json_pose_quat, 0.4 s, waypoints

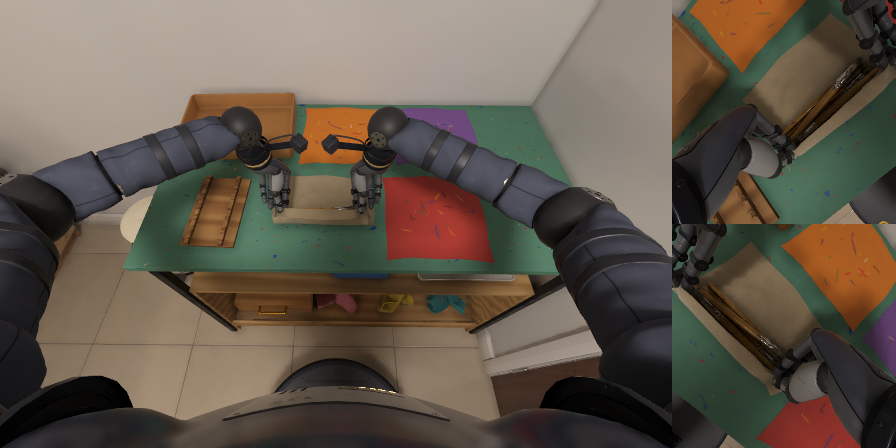R 521 -57 837, -51 -1 -86, 84 20 -50, 0, tips 16 37 123, 22 48 125, 5 47 125, -13 47 121, -28 49 110. L 522 131 837, -51 -1 -86, -84 21 50, 0, tips 15 -39 123, 22 -49 125, 6 -48 126, -13 -47 122, -27 -49 109. Base. Head 0 58. Camera 119 0 1403, 53 0 -85, 0 -100 0
{"right": {"position": [0.521, -0.057, 0.837], "rotation": [0.202, -0.608, -0.749, 0.168], "gripper": 0.000, "thumb": [0.016, 0.037, 0.123], "index": [0.022, 0.048, 0.125], "middle": [0.005, 0.047, 0.125], "ring": [-0.013, 0.047, 0.121], "little": [-0.028, 0.049, 0.110]}, "left": {"position": [0.522, 0.131, 0.837], "rotation": [0.208, 0.607, -0.750, -0.162], "gripper": 0.000, "thumb": [0.015, -0.039, 0.123], "index": [0.022, -0.049, 0.125], "middle": [0.006, -0.048, 0.126], "ring": [-0.013, -0.047, 0.122], "little": [-0.027, -0.049, 0.109]}, "base": [0.000, 0.000, 0.000], "head": [0.002, 1.014]}

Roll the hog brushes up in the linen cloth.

{"right": {"position": [0.538, -0.056, 0.833], "rotation": [0.267, -0.591, -0.728, 0.221], "thumb": [0.019, 0.067, 0.109], "index": [0.018, 0.030, 0.116], "middle": [0.005, 0.038, 0.120]}, "left": {"position": [0.540, 0.132, 0.832], "rotation": [0.273, 0.590, -0.729, -0.213], "thumb": [0.019, -0.067, 0.109], "index": [0.018, -0.030, 0.116], "middle": [0.005, -0.039, 0.121]}, "head": [0.003, 1.013]}
